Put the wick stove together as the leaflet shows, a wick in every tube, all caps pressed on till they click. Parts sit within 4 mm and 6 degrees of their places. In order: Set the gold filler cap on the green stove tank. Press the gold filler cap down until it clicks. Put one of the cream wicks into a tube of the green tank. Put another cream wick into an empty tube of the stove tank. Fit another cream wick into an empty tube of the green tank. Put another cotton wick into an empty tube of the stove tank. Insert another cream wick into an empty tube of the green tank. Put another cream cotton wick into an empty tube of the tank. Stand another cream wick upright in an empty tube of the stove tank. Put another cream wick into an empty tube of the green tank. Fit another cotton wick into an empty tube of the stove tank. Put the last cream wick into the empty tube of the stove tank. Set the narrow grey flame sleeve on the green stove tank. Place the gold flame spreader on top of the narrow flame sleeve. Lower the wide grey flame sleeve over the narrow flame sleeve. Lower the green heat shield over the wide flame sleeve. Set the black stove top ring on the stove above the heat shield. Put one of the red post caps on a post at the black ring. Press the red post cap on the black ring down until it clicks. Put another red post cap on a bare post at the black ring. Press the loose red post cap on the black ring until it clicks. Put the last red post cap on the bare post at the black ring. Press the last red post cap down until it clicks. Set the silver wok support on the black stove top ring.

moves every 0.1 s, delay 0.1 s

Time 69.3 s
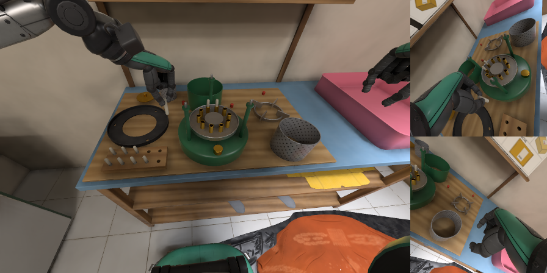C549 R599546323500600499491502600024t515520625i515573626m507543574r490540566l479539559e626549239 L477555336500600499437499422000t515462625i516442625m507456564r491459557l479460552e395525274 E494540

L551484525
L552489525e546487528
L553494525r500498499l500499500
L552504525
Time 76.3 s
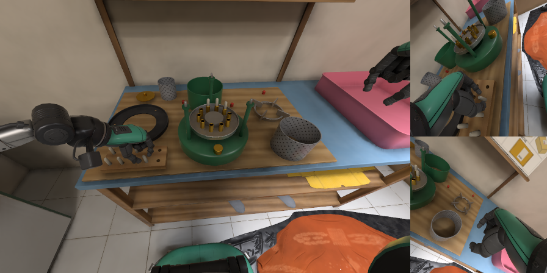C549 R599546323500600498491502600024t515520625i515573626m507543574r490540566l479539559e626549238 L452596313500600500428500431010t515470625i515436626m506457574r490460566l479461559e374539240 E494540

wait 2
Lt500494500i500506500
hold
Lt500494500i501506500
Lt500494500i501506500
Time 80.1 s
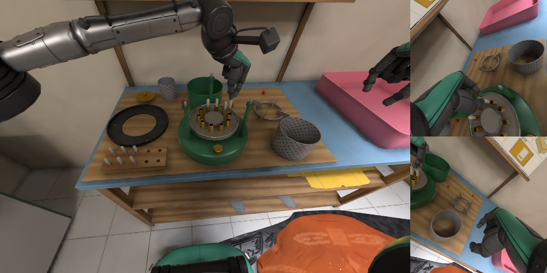C549 R599546323500600498491502600024t515520625i515573626m507543574r490540566l479539559e626549238 L521563346500600500437499423000t515462624i517445626m506455563r490457556l478458550e429523292 E494540

Lt501496499i500504499m500501503r500501503l501501502
L501502501m500501504l501501503
Lt499496499i501505498r500501503
Lm500500502
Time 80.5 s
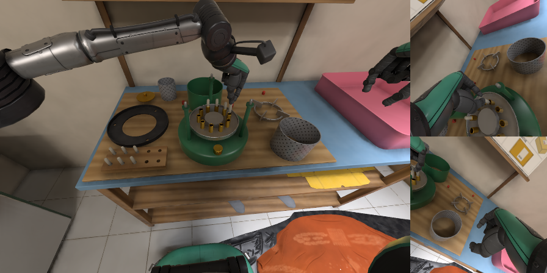C549 R599546323500600498491502600024t515520625i515573626m507543574r490540566l479539559e626549238 L521565346500600499437500422000t517462624i516444626m506456566r490458559l479459553e428524292 E494540

hold
L501500500501500500500
L501501498505500500500
L501503497508500499500
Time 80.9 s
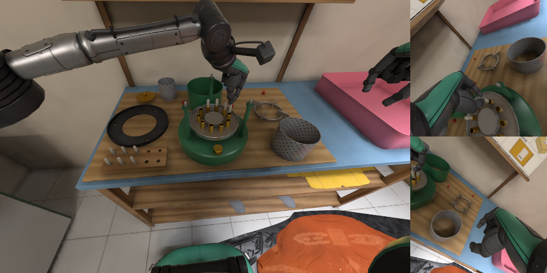C549 R599546323500600498491502600024t515520625i515573626m507543574r490540566l479539559e626549238 L521565346500600500437501422000t516463624i516444625m506456567r490458560l479459554e428524292 E494540

L501505498507500499500
L501507499
L501510500
L501512501
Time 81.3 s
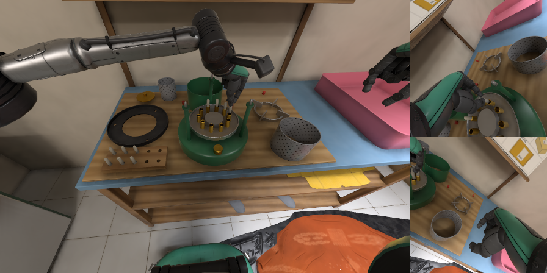C549 R599546323500600498491502600024t515520625i515573626m507543574r490540566l479539559e626549239 L521567345501600508437507422000t516463624i516444625m506456567r490458560l479459554e426525291 E494540

L501513501
L501512501
L501510501
L501507501
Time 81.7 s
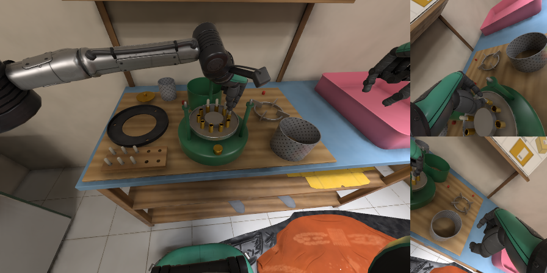C549 R599546323500600498491502600024t515520625i515573626m507543574r490540566l479539559e626549238 L521571345501600508437507422000t516463624i516444625m506456567r490458560l479459554e426527291 E494540

L501504501
L501502501
L501501501
hold
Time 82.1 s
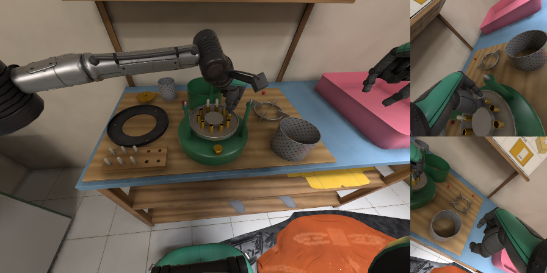C549 R599546323500600498491502600024t515520625i515573626m507543574r490540566l479539559e626549238 L521573345501600508437507422000t516463624i516444625m506456567r490458560l479459554e426528292 E494540

hold
Lt500498499i500502499
Lt499500500i500501500
Lt500501500i500499500
Lt500502500i500498500
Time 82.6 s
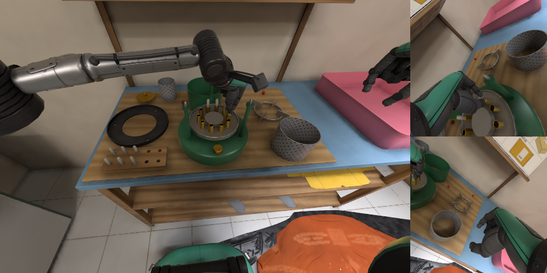C549 R599546323500600498491502600024t515520625i515573626m507543574r490540566l479539559e626549238 L521573345501600508437507422000t515464625i516444625m506456567r490458560l479459554e426528292 E494540

Lt501502500i500497500
Lt500503500
Lt500506500i499494500m500500502r500500502l500500502
Li499494500m500501504l500502503
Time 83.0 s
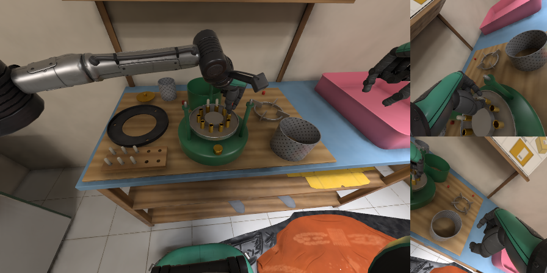C549 R599546323500600498491502600024t515520625i515573626m507543574r490540566l479539559e626549238 L521573345501600508437507422004t516467625i516440625m506456568r490458560l479459554e426528292 E494540

Lm500501505r500500503
Ll501501503
Lm500500502r500500502
Lm500500502r500500502
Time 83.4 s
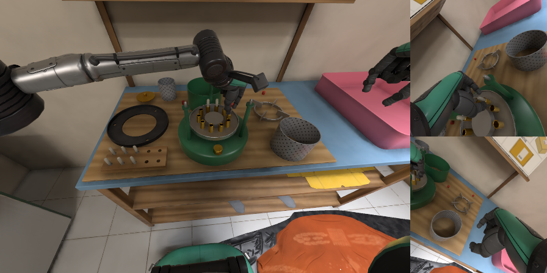C549 R599546323500600498491502600024t515520625i515573626m507543574r490540566l479539559e626549238 L521573345501600508437507422010t516470624i515436625m507457573r490458563l479461558e426528292 E494540

L501497501l500500501
L501490501r500501501l500500501
L498478500e497489498
L494467499499501500500r500501501e494483496
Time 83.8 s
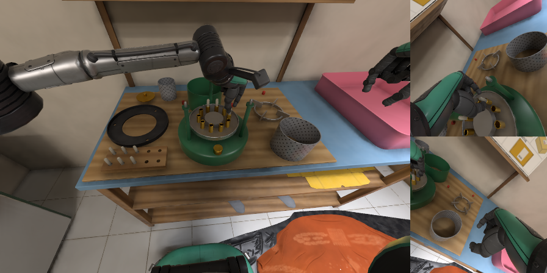C549 R599546323500600498491502600024t515520625i515573626m507543574r490540566l479539559e626549238 L521569345501600508437507422010t516471624i515435625m507457574r490459565l479461559e425526291 E494540

L485461496e486481493
L473460493499502500500
L461466490499502501500
L453473488498502501500
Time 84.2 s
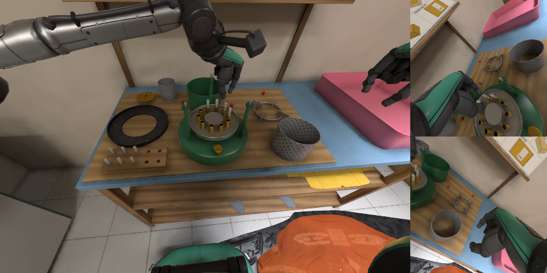C549 R599546323500600498491502600024t515520625i515573626m507543574r490540566l479539559e626549239 L511554342502600507436507424010t516471624i515435625m507457574r490460566l479461559e417520287 E494540

L448482486
L446490485498502500500e455501473
L445495485498502501500
L445499485498502501500
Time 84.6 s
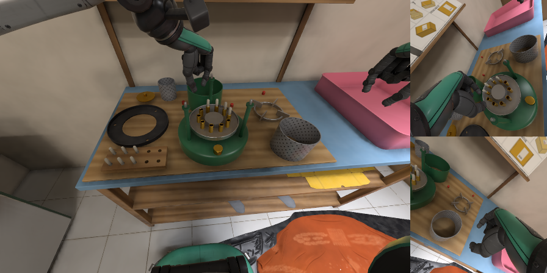C549 R599546323500600498491502600024t515520625i515573626m507543574r490540566l479539559e626549238 L490548336502600506434505425010t516471624i515435625m507457574r490460566l479461559e399520277 E494540

L445502485498502501500
L445508485498503501500
L446513486498503501500
L448520486498502501500e470513458
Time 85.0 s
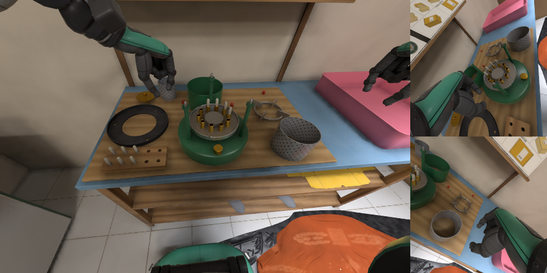C549 R599546323500600499491502600024t515520625i515573626m507543574r490540566l479539559e626549239 L467550330501600504431504427010t516471624i515435625m507457574r490460566l479461559e385525263 E494540

L452527487498502501500e475513459
L457535488498502501500e479513460
L464543491498502501500
L471548493498502500500
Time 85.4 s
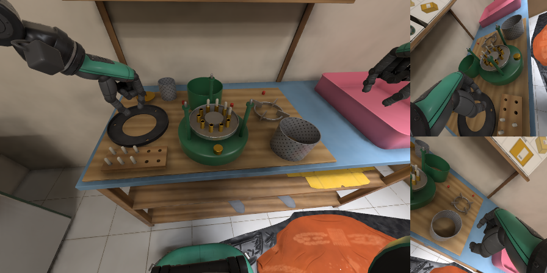C549 R599546323500600498491502600024t515520625i515573626m507543574r490540566l479539559e626549239 L450563325500600502429502429010t516471624i515435625m507457574r490460566l479461559e376531247 E494540

L478552495498502500500
L485555496
L491553498499501501500
L496547499499501501500
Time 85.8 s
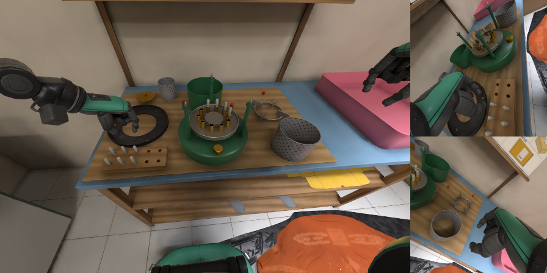C549 R599546323500600498491502600024t515520625i515573626m507543574r490540566l479539559e626549239 L442584323500600500428500431010t516471624i515435625m507457574r490460566l479461559e374536240 E494540

L498537501
L500526501
L501515501
L501507501
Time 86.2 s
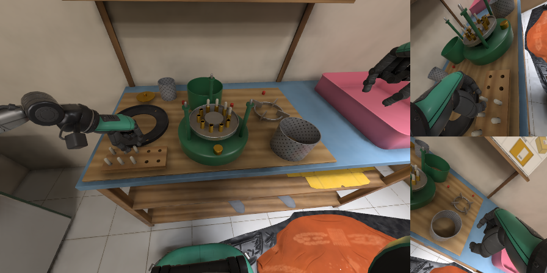C549 R599546323500600498491502600024t515520625i515573626m507543574r490540566l479539559e626549238 L442596323500600500427500431010t516471624i515435625m507457574r490460566l479461559e374539240 E494540

L501503501
L501501501
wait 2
Lt499495500i500505500
hold
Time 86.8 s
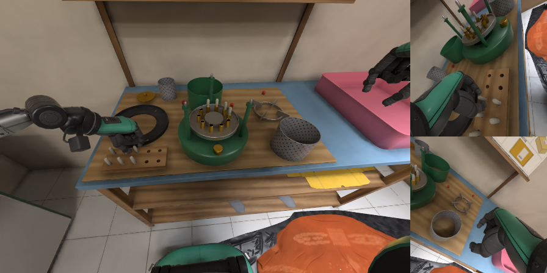C549 R599546323500600498491502600024t515520625i515573626m507543574r490540566l479539559e626549238 L442597323500600500428500431010t515471624i515435625m507457574r490460566l479461559e374539240 E494540

Lt500495500i501505500
Lt500495500i501505500
Lt500495500i500505500
Lt500495500i500505500
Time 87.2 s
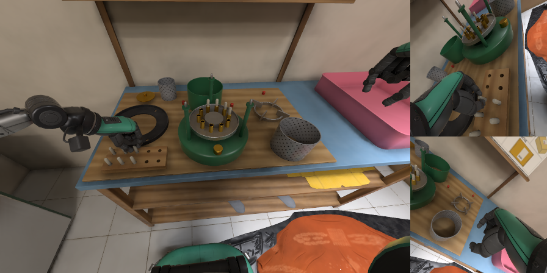C549 R599546323500600498491502600024t515520625i515573626m507543574r490540566l479539559e626549238 L442597323500600500428500431000t515464625i516442626m507457574r490460566l479461559e374539240 E494540

Lt500497499i500503499
Lt501493497i501507497m500500497r500500498l500499498
L501496501i501508497r500500497l501500497
L501486501t501491497i502509497m500500497l501500497
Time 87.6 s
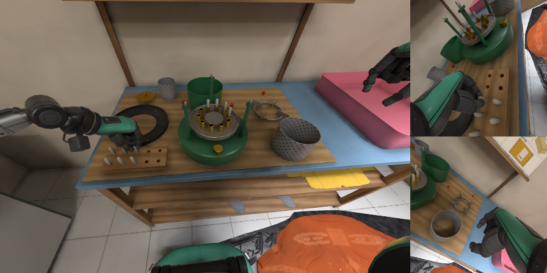C549 R599546323500600498491502600024t515520625i515573626m507543574r490540566l479539559e626549238 L442597323500600500428500431000t515463624i516443625m507457573r490459565l479461558e374539240 E494540

L501472501m500500497r500500497l501500497
L502459501m500500497r500500497e499488499
L504450501t501491497i501509497m500500497l500500498e500486502
L506444502m500500497r500500497l500500498e501486505
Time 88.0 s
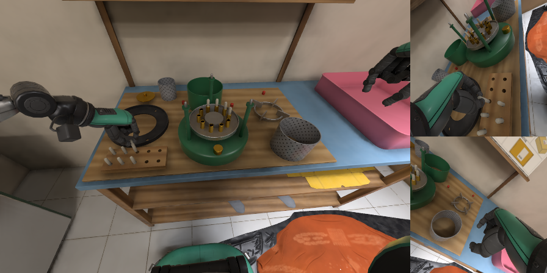C549 R599546323500600498491502600024t515520625i515573626m507543574r490540566l479539559e626549239 L442584323500600500428500431000t515463624i517443626m507457569r491460561l479461555e374535240 E494540

L510442503m500500497l500500498e503488511
L514441504i501510497m500500497r499499497l500499498e505486516
L520443505
L525445506m500499497l500499499
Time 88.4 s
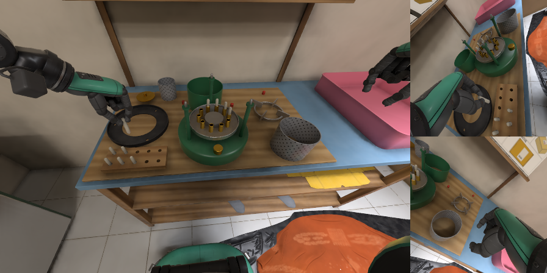C549 R599546323500600498491502600024t515520625i515573626m507543574r490540566l479539559e626549239 L446561323500600500428500431000t515463624i516444626m507456566r490459558l479460553e376529246 E494540

L533451508
L540457509r500499499l500499499
L547465511e525478537
L552473512
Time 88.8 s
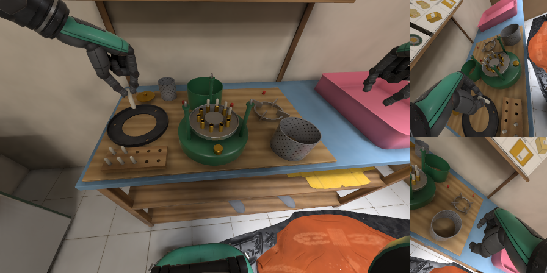C549 R599546323500600498491502600024t515520625i515573626m507543574r490540566l479539559e626549239 L459542326500600500427500431000t515463624i516444626m507455563r490458557l478459552e384522261 E494540

L557482512r500499499
L559491513
L560499513e538487532
L559505513e538489528
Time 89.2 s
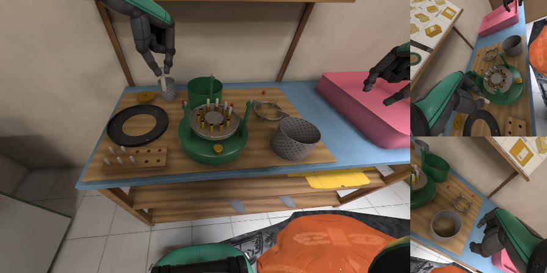C549 R599546323500600498491502600024t515520625i515573626m507543574r490540566l479539559e626549238 L481535331500600499427499431000t515463624i516444626m507455563r490458556l478459551e399515275 E494540

L559510513500500499500e540492526
L557517512e539498523
L553526512
L547535511
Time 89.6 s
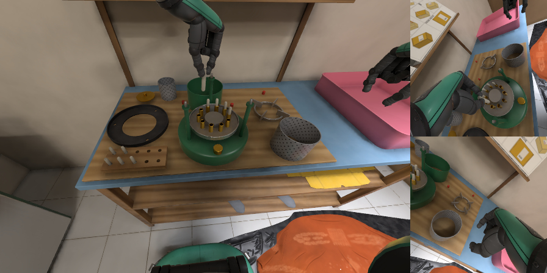C549 R599546323500600498491502600024t515520625i515573626m507543574r490540566l479539559e626549238 L504540335500600499427499431000t515463624i516444626m507455563r490457556l478459551e415513285 E494540

L537544509
L526549506
L515546504e507516506
L507536502
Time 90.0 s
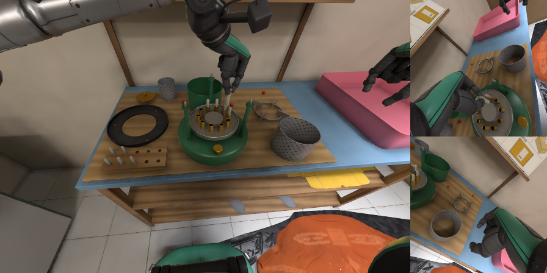C549 R599546323500600498491502600024t515520625i515573626m507543574r490540566l479539559e626549238 L518557338500600499427499431000t515463624i516444626m507455563r490457556l478459551e423520290 E494540

L502522502
L501511501
hold
L501501501
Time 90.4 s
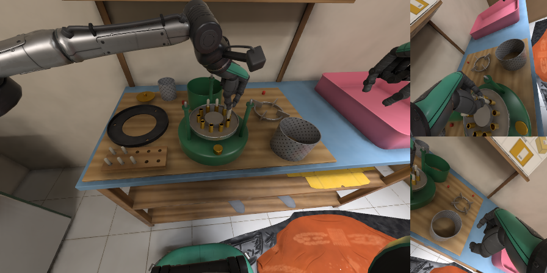C549 R599546323500600498491502600024t515520625i515573626m507543574r490540566l479539559e626549238 L519565338500600499428500431000t515463624i516444626m507455563r490457556l478459551e423522290 E494540

hold
hold
hold
L500502500503500498500
L500504499505500496500
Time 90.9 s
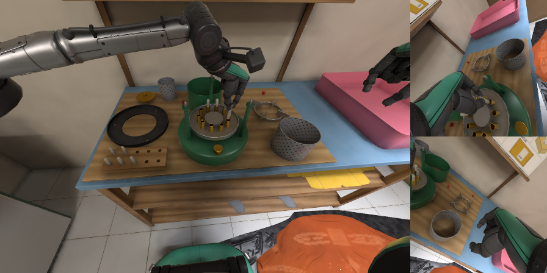C549 R599546323500600498491502600024t515520625i515573626m507543574r490540566l479539559e626549238 L519565338501600501428501431000t515463624i516444626m507455563r490457556l478459551e422523290 E494540

L500506499
L501507500502500498500
L501510501
L501512501
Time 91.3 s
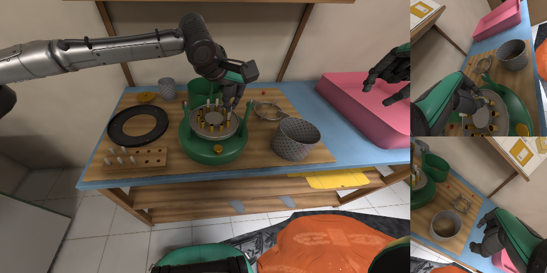C549 R599546323500600498491502600024t515520625i515573626m507543574r490540566l479539559e626549238 L519568338505600505428507431000t515463624i516444626m507455563r490457556l478459551e420525289 E494540

L501513501
L501512501
L501510500
L501506501
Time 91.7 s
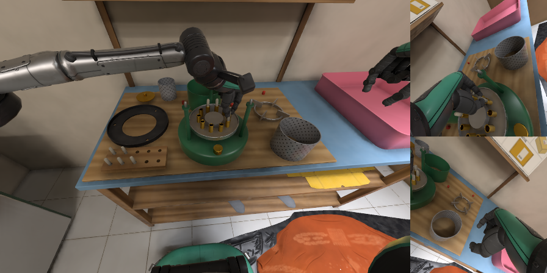C549 R599546323500600498491502600024t515520625i515573626m507543574r490540566l479539559e626549238 L519572338505600505428506431000t515463624i516444626m507455563r490457556l478459551e419527290 E494540

L501504501
hold
hold
L501501501
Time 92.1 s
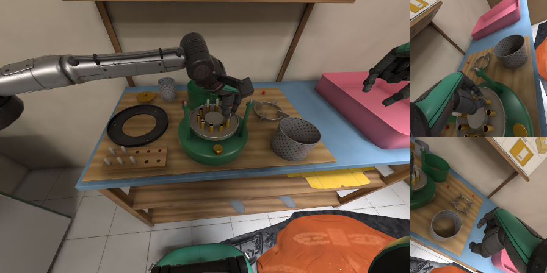C549 R599546323500600498491502600024t515520625i515573626m507543574r490540566l479539559e626549238 L519573338505600505428507431000t515463624i516444626m507455563r490457556l478459551e419527290 E494540

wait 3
Lt500493498i501508497
Lt500498499i500503499
Lt500501500i500499500
Lt500501500i500498500
Lt501501500i500498500
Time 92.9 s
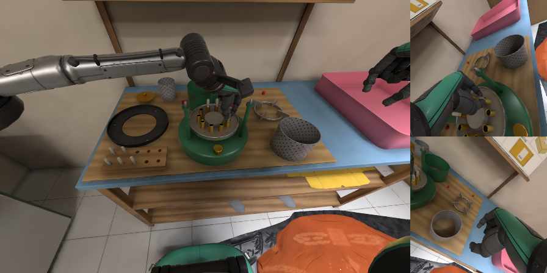C549 R599546323500600498491502600024t515520625i515573626m507543574r490540566l479539559e626549238 L519573338505600505428507431001t515465624i516443626m507455563r490457556l478459551e419527290 E494540

Lt500502500i499498500
Lt500505500i499494500m500500502r500501501l500501501
Lt500505500i499494500m500502504r500503503l500501504
Lm500501507r500502506l500501503
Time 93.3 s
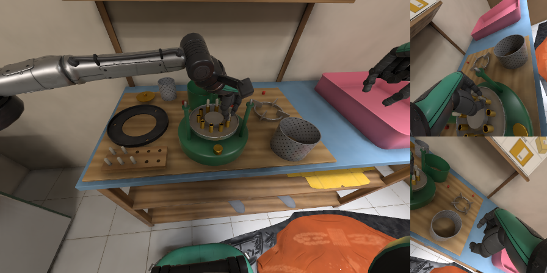C549 R599546323500600498491502600024t515520625i515573626m507543574r490540566l479539559e626549238 L519573338505600505428507431006t515468624i515439626m507456564r490458557l478459552e419527290 E494540

Lt500502500m500500505l501501506
Lm500500503r500500503
Lm499500502r500500502l501501504
L501499501m499500502r500500502l500500502
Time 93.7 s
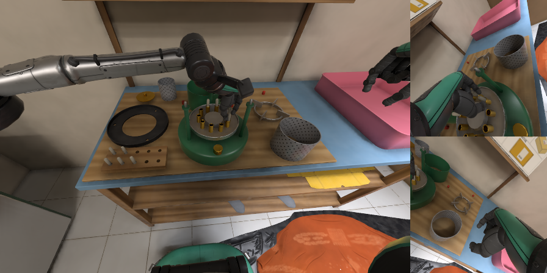C549 R599546323500600498491502600024t515520625i515573626m507543574r490540566l479539559e626549238 L519573338505600505428507431010t515470624i515435626m507457570r490460562l479461558e419527290 E494540

L501493501m500500502r500500502
L501485501m500500502r500500502l500500501
L498473500m500500502r500500502e497485497
L494464498499500501500m500500502
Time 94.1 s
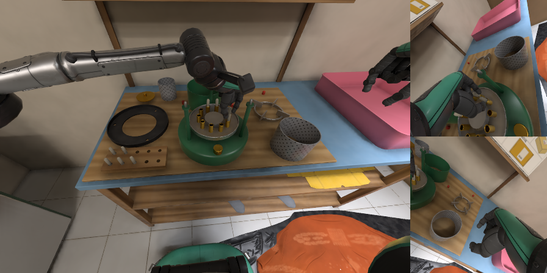C549 R599546323500600498491502600024t515520625i515573626m507543574r490540566l479539559e626549238 L519569338505600505428507431010t515471624i515435626m506457572r490460565l478461560e419525289 E494540

L484457495
L474458492m500499501
L462466488499500501500
L455476485e462494478
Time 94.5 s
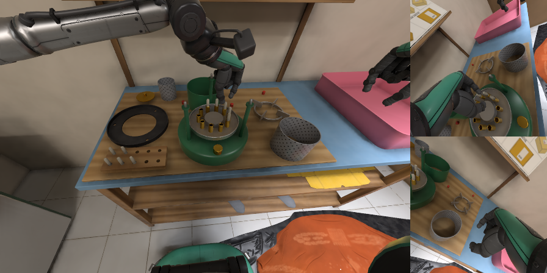C549 R599546323500600498491502600024t515520625i515573626m507543574r490540566l479539559e626549238 L511553336504600504428506431010t515471624i515435626m506457574r490460566l478461560e412519285 E494540

L450487483e458498473
L448495483499500501500e458503470
L447502483e459508467
L447508483498500501500e459512463
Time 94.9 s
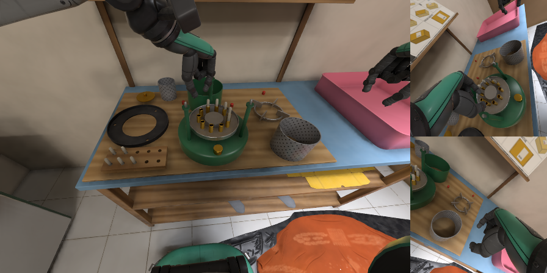C549 R599546323500600498491502600024t515520625i515573626m507543574r490540566l479539559e626549238 L491548329503600504428505431010t515471624i515435626m506456574r490460566l478461560e395520273 E494540

L448511483498500501500
L448515483498500502500
L450520483
L452524484
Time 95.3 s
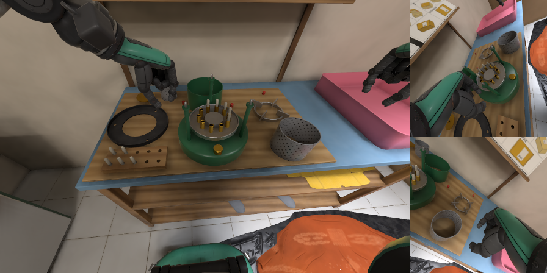C549 R599546323500600498491502600024t515520625i515573626m507543574r490540566l479539559e626549238 L470553321502600503428503431010t515471624i515435626m506456574r490460566l478461560e381525257 E494540

L455530485498500501500
L459535487
L465541489
L471546491499500501500
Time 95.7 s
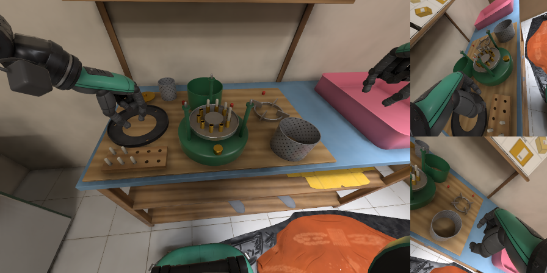C549 R599546323500600498491502600024t515520625i515573626m507543574r490540566l479539559e626549239 L452565315501600501428502431010t515471624i515435626m506456574r490460566l478461560e374532239 E494540

L478551493
L485552496499500501500
L492548498499500501500
L497541499
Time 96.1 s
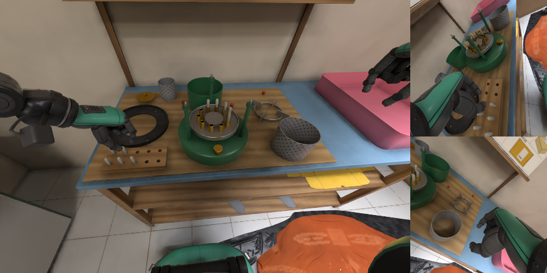C549 R599546323500600498491502600024t515520625i515573626m507543574r490540566l479539559e626549239 L443585313500600500428500431010t515471624i515435626m506456574r490460566l478461560e372536232 E494540

L499530500
L500521500
L501511501
hold
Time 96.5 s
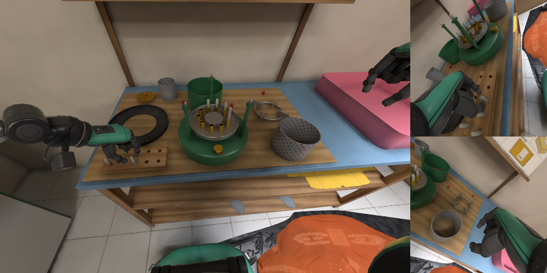C549 R599546323500600498491502600024t515520625i515573626m507543574r490540566l479539559e626549238 L442596312500600500428500431010t515471624i515435626m506456574r490460566l478461560e372537232 E494540

L501501501
hold
hold
L501500501t500495500i501507500
hold
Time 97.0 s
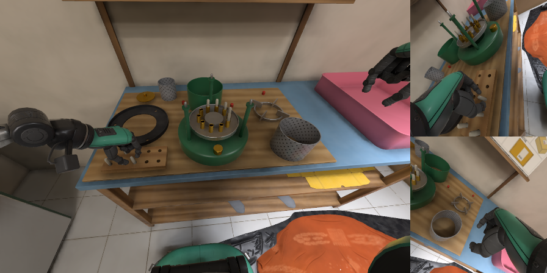C549 R599546323500600498491502600024t515520625i515573626m507543574r490540566l479539559e626549239 L442597312500600500428500431009t515470624i515436626m506456574r490460566l478461560e372537232 E494540

Li501507500
Lt500496500i501507500
Lt500496500i501506500
Lt500498500i500504499
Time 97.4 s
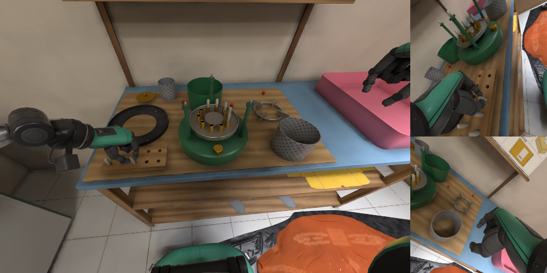C549 R599546323500600498491502600024t515520625i515573626m507543574r490540566l479539559e626549239 L443597312500600500428500431000t515465625i516444627m506456574r490460566l478461560e372537232 E494540

Lt501496498i501507497l500500499
Lt501492497i501509496m500500497r500500497l501500497
L501495501
L501485501t501491498m500500497r500500497
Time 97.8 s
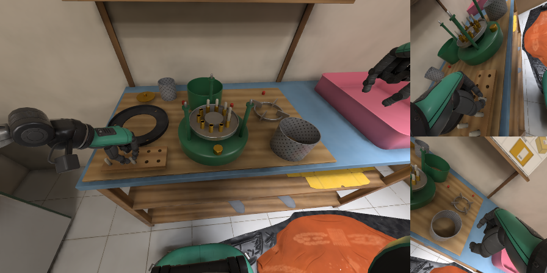C549 R599546323500600498491502600024t515520625i515573626m507543574r490540566l479539559e626549238 L443596312500600500428500431000t515465624i516445626m506456572r490460564l479461557e372537232 E494540

L502471501500499500500i502509498m500500497r500500497l501500498
L503459501500497500500m500500497l500500498
L505449502500495501500i502510497m500500497r500500497l500500498e500488503
L509444503500493501500m500500497r500500497l500500498e501486508
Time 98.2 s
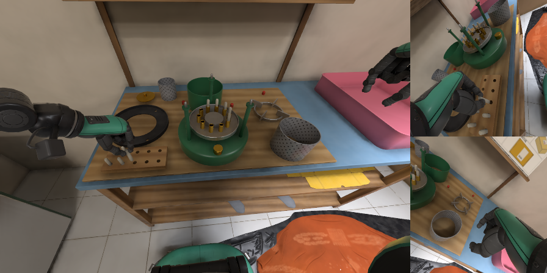C549 R599546323500600498491502600024t515520625i515573626m507543574r490540566l479539559e626549239 L443581312500600500430500428000t515465624i517445626m506456568r490460561l479461555e372535232 E494540

L515442506500492500500t501491497m500500497l500499498
L521444507499491500500t501491497m500500497r500499498l500499498
L527448509499490500500
L534452511500490500500m500499497r500499498l500499498
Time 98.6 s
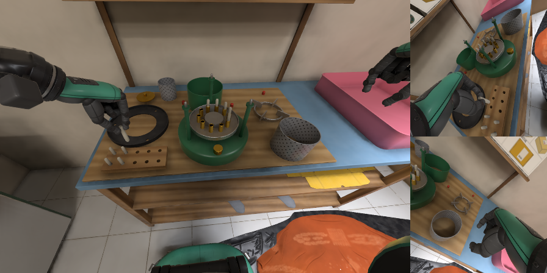C549 R599546323500600498491502600024t515520625i515573626m507543574r490540566l479539559e626549239 L451559314500600500440500420000t515465624i517445626m506456565r490460558l479460553e374529241 E494540

L541458513500490500500
L547464515500489500500e526473549
L552472516500489500500r499498499l500499499e533472548
L555478517500489500500e538473546
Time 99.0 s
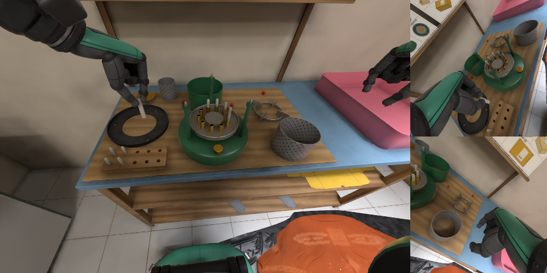C549 R599546323500600498491502600024t515520625i515573626m507543574r490540566l479539559e626549238 L468544320500600500452500412000t515465624i517445626m506455563r490459556l478459551e384519260 E494540

L557485517500489500500e544476544
L558491518500489500500e548478540
L558499518500489500500e551483536
L558506518500490500500e553486531
